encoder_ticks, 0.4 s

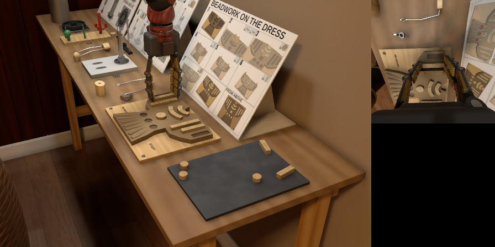R joints -6 29 54 45 0 52 116, 719 70 51, -1 0 -100, 94 -35 -1, 65. Torso joints 260. Camera -22 -696 579, 63 58 -52, 67 -74 0
1983,2379,2661,2556,2049,2645,3370,65,260

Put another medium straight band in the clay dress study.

1984,2384,2661,2555,2049,2641,3370,56,259
